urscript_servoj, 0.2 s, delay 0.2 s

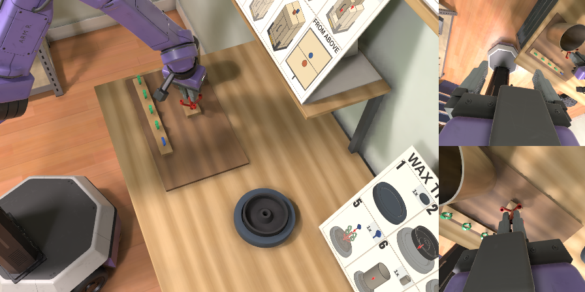R joints 150 10 -16 118 27 -27 -51, 465 -351 83, 19 7 -98, 36 -93 0, 9. L joints 128 5 75 76 94 110 -149, 462 -51 309, 0 0 -100, 0 -100 0, 94. Torso joints 730. Base. Camera -30 -946 1010, 39 39 -84, 71 -71 0
servoj([2.6197, 0.1660, -0.2827, 2.0520, 0.4677, -0.4672, -0.8938]) # right
rq_move(230) # right
servoj([2.2327, 0.0935, 1.3127, 1.3323, 1.6335, 1.9141, -2.6060]) # left
rq_move(0) # left
set_torso([0.730])
set_base([0.000, 0.000, 0.0000])

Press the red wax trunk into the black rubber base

servoj([2.6604, 0.1460, -0.2951, 2.0544, 0.4721, -0.5164, -0.8673]) # right
rq_move(255) # right
servoj([2.2332, 0.0947, 1.3132, 1.3345, 1.6336, 1.9137, -2.6050]) # left
